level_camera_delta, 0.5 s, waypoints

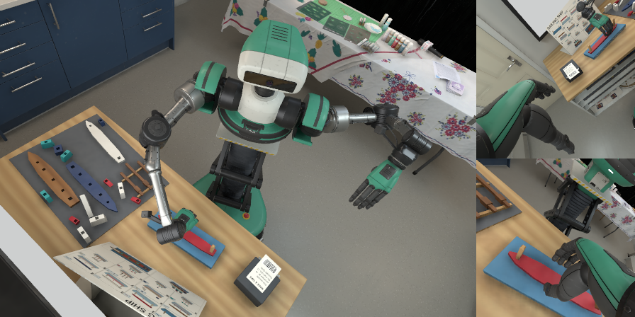R -36 1076 423, -9 100 3, 47 2 88, 46, tips 15 17 125, 21 77 126, 4 77 125, -13 78 122, -28 79 109. L 557 783 471, 0 100 0, 70 -1 72, 96, tips 15 12 123, 21 -106 124, 4 -106 125, -13 -107 122, -28 -104 102. Base. Camera 1146, 14 81 57, 98 -17 0

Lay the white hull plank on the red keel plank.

R478471509494518473506t500497500i500503500m500503500r500503500l500504500 L500500500 B500500500
